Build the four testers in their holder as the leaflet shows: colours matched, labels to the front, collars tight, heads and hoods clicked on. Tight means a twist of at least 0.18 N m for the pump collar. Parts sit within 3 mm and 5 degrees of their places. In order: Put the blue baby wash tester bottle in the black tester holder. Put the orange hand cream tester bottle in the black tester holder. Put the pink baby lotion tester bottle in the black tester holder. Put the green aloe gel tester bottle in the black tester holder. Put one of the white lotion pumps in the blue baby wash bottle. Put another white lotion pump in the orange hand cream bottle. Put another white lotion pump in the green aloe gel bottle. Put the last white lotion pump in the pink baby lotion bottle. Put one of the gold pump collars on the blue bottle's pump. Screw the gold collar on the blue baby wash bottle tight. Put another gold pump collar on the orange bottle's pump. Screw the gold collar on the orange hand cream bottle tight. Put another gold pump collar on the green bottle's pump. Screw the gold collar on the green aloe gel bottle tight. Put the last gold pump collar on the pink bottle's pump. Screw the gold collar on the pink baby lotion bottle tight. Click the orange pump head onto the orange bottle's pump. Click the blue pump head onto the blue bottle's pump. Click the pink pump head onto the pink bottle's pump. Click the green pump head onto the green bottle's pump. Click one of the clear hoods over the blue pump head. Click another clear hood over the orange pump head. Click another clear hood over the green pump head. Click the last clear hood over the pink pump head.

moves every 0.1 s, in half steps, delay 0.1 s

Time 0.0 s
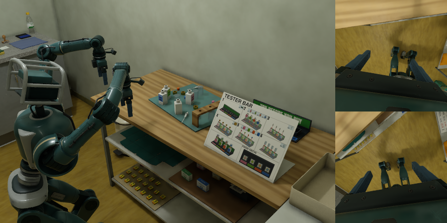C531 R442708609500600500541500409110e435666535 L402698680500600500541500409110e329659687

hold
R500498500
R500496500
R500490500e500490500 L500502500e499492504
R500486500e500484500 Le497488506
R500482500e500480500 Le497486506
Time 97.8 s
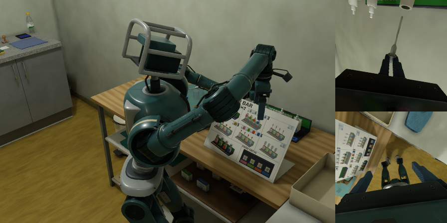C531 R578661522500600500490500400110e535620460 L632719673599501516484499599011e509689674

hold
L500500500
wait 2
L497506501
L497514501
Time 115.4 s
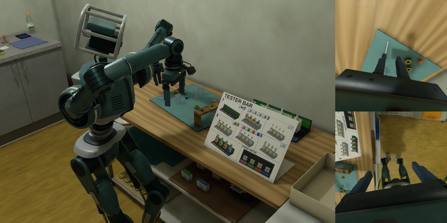C531 R505661547500600500453500412110e440620509 L475745756514598489558500581027e488639715

B564480501
B565480501
B564481501
B561481501
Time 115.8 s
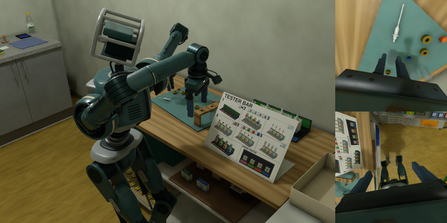C531 R526661526500600500453500412110e461620488 L496744735514598489558500581027e509639694

B557482501
B552484500
B545486500
B538488500
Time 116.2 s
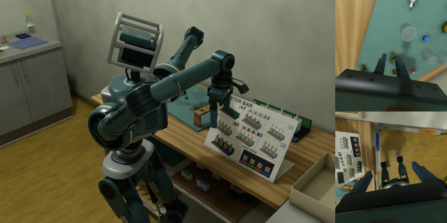C531 R544662508500600500453500412110e479620469 L514744717514598489558500581027e527639675

B530491500
B521494500
B510497501
hold
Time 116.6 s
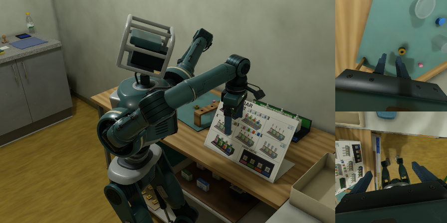C531 R553662499500600500453500411110e490620459 L522744708514598490558500581027e537639665

hold
hold
hold
hold
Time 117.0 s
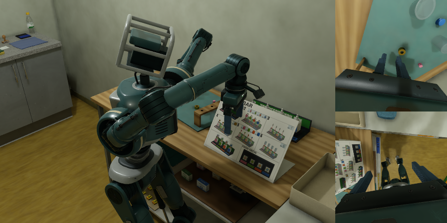C531 R552661500500600500454500411110e490620459 L522744709514598489558500581027e538639665

hold
hold
L480500521505500508500
L458500543513500519500
L433500567523500534500
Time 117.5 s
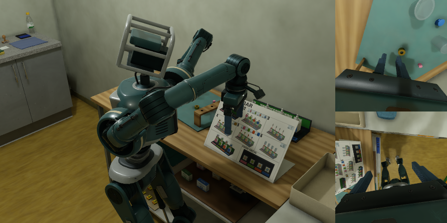C531 R552661499500600500454500411110e490620459 L520744711512599491558500581027e538640665

L415500586532500547500
L413502589534500551500
L419506582530502547500
L439514561523502534500
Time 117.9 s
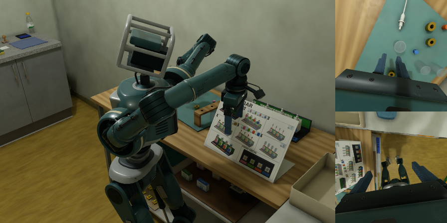C531 R552661499500600500454500411110e490620459 L504744728482598512558501581027e543648666

L463520539517500519500
L482514519507500509500
L494504506
hold
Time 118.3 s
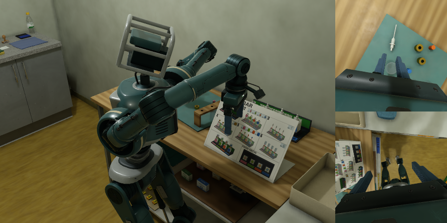C531 R552661500500600500454500411110e490620459 L495747737466591524559501581027e543656668

hold
hold
L489534509500498500500
L476566520
L474572520
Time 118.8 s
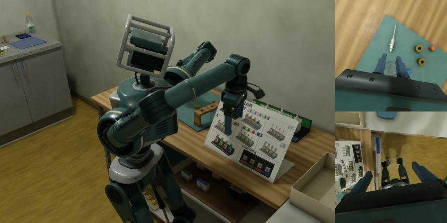C531 R552661499500600500454500411110e490620459 L494749738466591524558500581027e543659669

L481556515
L485540509502500500500
L487528507
L494518506
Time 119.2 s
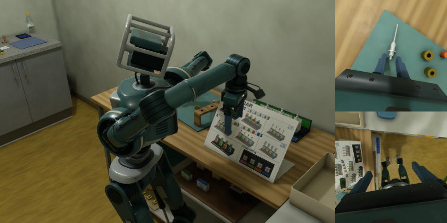C531 R552661500500600500454500411110e490620459 L490763742466591524558501582027e538672673

L496512504
L498506502
hold
L500500500
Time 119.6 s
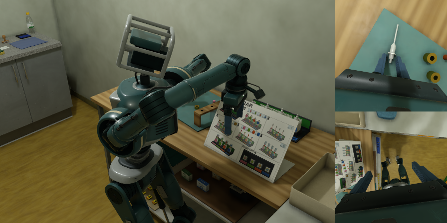C531 R552661500500600500454500411110e490620459 L488766742466591524558500582027e537675673

L500500500500500500473
hold
hold
hold
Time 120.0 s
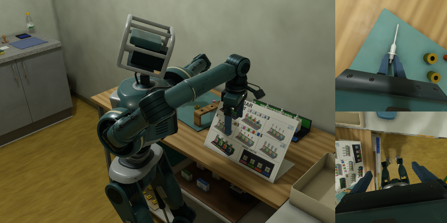C531 R552661500500600500454500411110e490620459 L488766742466591524558500582012e537675673

hold
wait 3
L500480500
L502458500
L508436497496496496500
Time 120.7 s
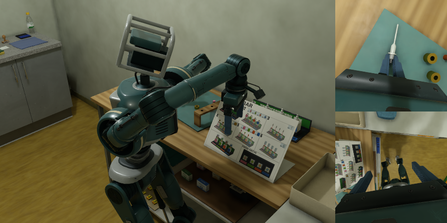C531 R552661500500600500454500411110e490620459 L488765742466591524558501582011e537674673

L517424491491492487500
L542410481488490479500
L571402467484486475500e520424481
L598410458482484471500e518416475
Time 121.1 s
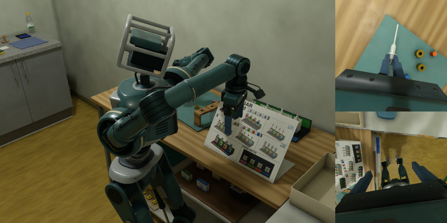C531 R552661500500600500454500411110e490620459 L493748740473595518554500584011e541664671

L614426451481480464500
L627446446481480462500
L635458444481480460500
L639466445481478456500
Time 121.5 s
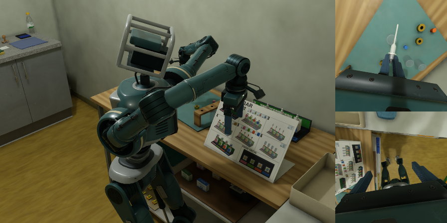C531 R552661499500600500454500411110e490620459 L513733731492600505543499590011e545647664

L639470445484478455500
L639470445486480453500
L641468445488480453500e486444473
L641466447490480453500e484448475
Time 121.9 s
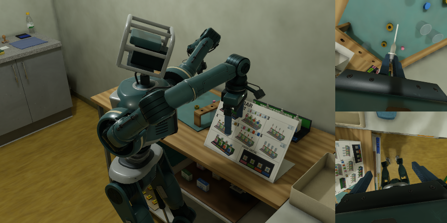C531 R552661500500600500454500411110e490620459 L546725717528596493527499596011e546635657

L640466449492482453500
L638466449493484455500
L636468449495486456500
L634470448495492458500
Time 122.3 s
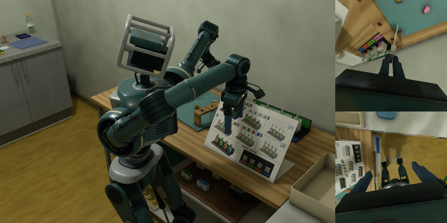C531 R552661500500600500454500411110e490620459 L573719707556582492515499599011e543625652

L632476450497498462500
L624492454497500468500
L608508458498500474500
L574524472500500480500
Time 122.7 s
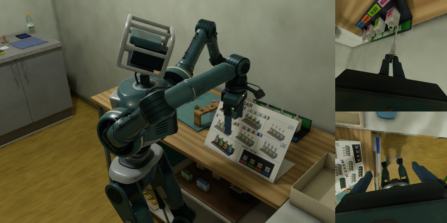C531 R552661499500600500454500411110e490620459 L605713694580560493509500600011e540624653

L539532485499500488500
L517524493498500494500
hold
hold
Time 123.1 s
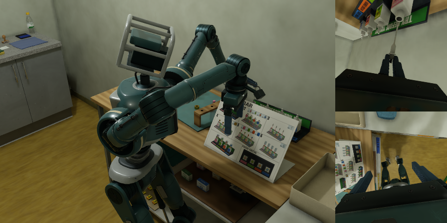C531 R553661500500600500454500411110e490620459 L616718689586551492509500600011e541630658

hold
hold
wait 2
L498508500502500500500
L498516502
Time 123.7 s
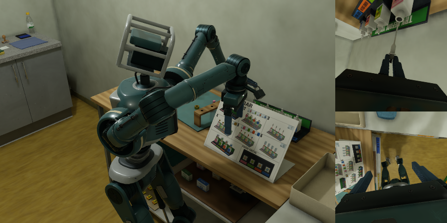C531 R552661500500600500454500411110e490620459 L616719689586551492509500600011e541630658

L498528502
L500538500
L500552500
L500560500
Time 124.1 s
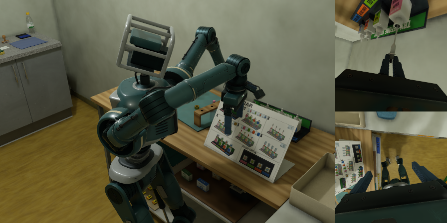C531 R552661500500600500454500411110e490620459 L615724689586551492510499600011e541634660

L500558500
L500552500
L500542500
L500532500
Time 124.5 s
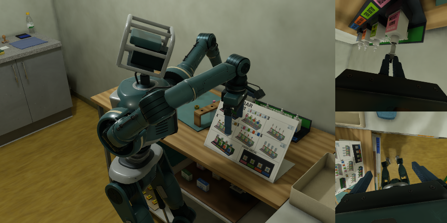C531 R552661500500600500454500411110e490620459 L615737689586551492510499600011e542644665

L500522500
L500512500
L500506500
hold
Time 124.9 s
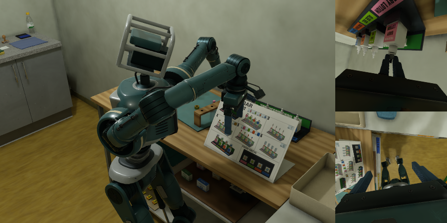C531 R552661500500600500454500411110e490620459 L615742689586551492510499600011e543649666

hold
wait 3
L500502500500500502511
L500504500
hold
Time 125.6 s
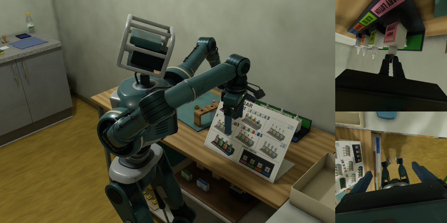C531 R552661500500600500454500411110e490620459 L615742689586551492510499600011e543649667

hold
hold
hold
L500480500
L496462502500500500522
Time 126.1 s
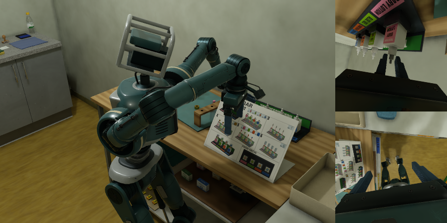C531 R552661500500600500454500411110e490620459 L615743689585552492510499600022e543649667

L473460506501500508500e504452476
L447470512503500518500
L416478521502500530500
L391484530503502542500
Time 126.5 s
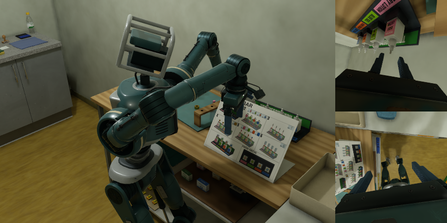C531 R552661499500600500454500411110e490620459 L609735691582557493509498600043e543639662

L379490531504512550500
L373496530508524555500
L373508528512538557500
L377522528514552555500
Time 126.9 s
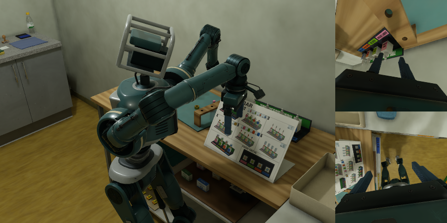C531 R552661499500600500454500411110e490620459 L584732698556582491518498598044e547631653

L388548527518558552500
L404570525522560546500
L430584521523554538500
L459584515522544528500
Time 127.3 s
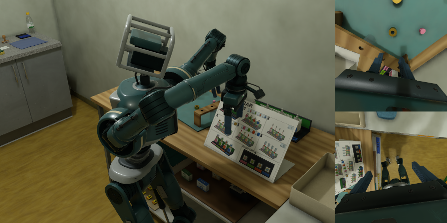C531 R552661500500600500454500411110e490620459 L560741704516598489557500582044e553638653

L479570508517530519500
L492548503511518511500
L498524502506508504500
hold
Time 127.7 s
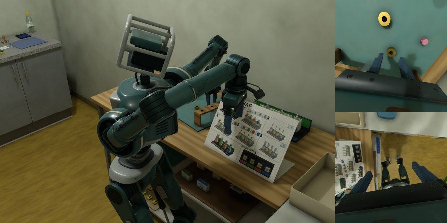C531 R553661500500600500454500411110e490620459 L554756707500600500575500566044e556646655

hold
L500500500500500500500
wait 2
L502522500
L502542498
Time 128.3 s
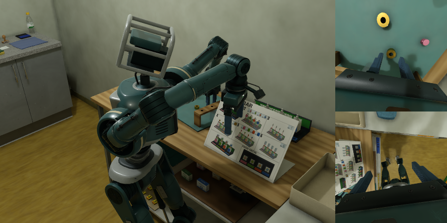C531 R552661500500600500454500411110e490620459 L554757707499600501576500565044e556647655

L500542500
L500532502
L500522500
L500512500
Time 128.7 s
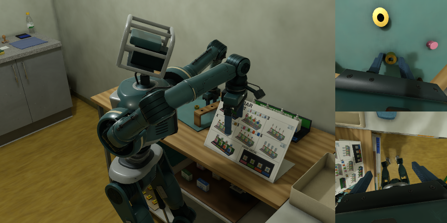C531 R552661500500600500454500411110e490620459 L554766707499600500576501565044e555652658

L500506500
hold
hold
L500500500500500500460
L500500500500500500460
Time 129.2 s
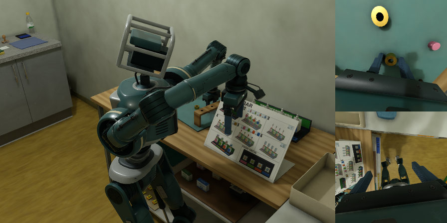C531 R552661500500600500454500411110e490620459 L554767707499600501576500565044e555653659

L500500500500500500460
L500500500500500500467
hold
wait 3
L500480500
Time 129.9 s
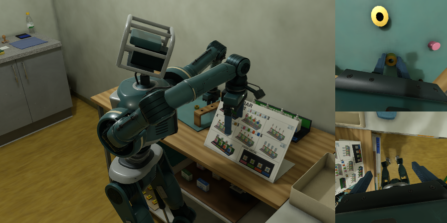C531 R552661500500600500454500411110e490620459 L554767707499600501576500565029e555653659

L500460500500498500500
L502444500500488500500
L504434504500472500500
L511416517500450500500
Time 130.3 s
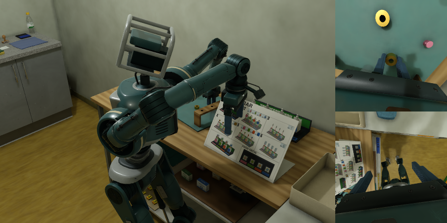C531 R552661500500600500454500411110e490620459 L554760707499600501573500568029e556648656

L516404527500436500500
L521410536500438500500
L523426538498446500500
L519448534498460500500
